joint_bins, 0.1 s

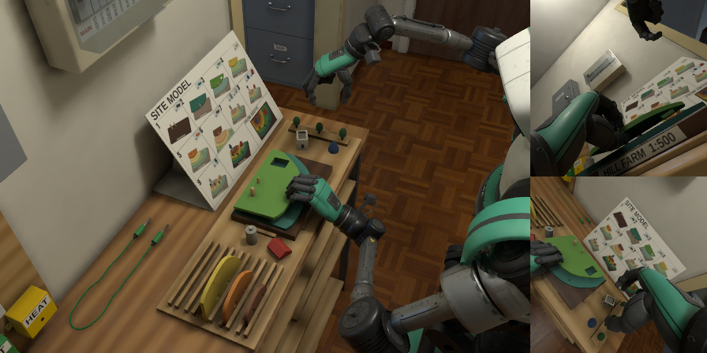R joints 74 61 -48 113 71 -81 25, 523 -213 215, -1 0 -100, 94 35 -1, 60, tips 15 9 124, 24 84 126, 6 85 125, -10 40 66, -22 39 60. L joints 52 21 -92 91 -72 -86 107, 545 -16 78, 98 2 -21, -21 2 -98, 2, tips 15 -22 126, 20 -39 110, 5 -40 109, -10 -40 108, -19 -39 94. Torso joints 231. Base. Camera 190 780 973, 33 -63 -70, -90 -43 -4

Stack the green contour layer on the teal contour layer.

128 128 128 128 128 128 128 160 128 128 128 128 128 128 128 128 128 128 128 128 128 128 128 127 129 128 131 127 127 127 0 127 139 131 129 125 131 128 125 130 128 128 128 128 128 128 128 128 128 128
